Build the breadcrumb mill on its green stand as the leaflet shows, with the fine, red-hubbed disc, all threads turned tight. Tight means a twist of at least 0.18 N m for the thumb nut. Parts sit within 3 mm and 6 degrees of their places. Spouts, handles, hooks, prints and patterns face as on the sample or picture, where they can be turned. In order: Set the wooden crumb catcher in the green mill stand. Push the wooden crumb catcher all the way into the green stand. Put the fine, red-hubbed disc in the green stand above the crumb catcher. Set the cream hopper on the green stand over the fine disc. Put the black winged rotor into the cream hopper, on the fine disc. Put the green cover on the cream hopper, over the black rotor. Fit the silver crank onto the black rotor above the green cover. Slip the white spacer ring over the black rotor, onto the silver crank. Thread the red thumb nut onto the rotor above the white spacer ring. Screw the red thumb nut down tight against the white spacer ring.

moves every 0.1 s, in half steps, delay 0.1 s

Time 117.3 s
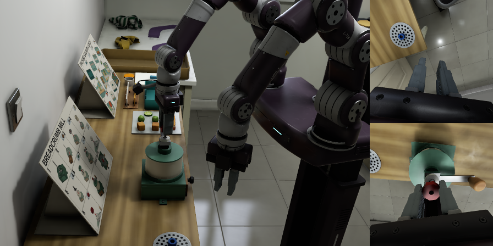C529 R497660532500600499466501594030e537553559 L537656455501600500591499458023e578547479

R500520502
R504514503
hold
hold
R502502500500546500500
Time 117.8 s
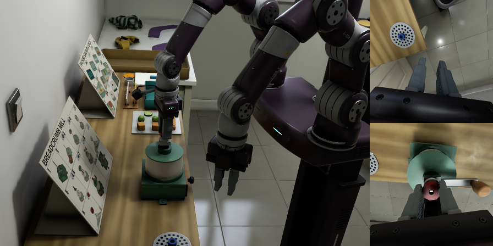C529 R496664532500600499466501594030e535555558 L537656455501600500591499458023e578547479

R502502502500592500500
R502502502500610500500
R502502500500612500500
R502502500500614500500
R502502500500614500500
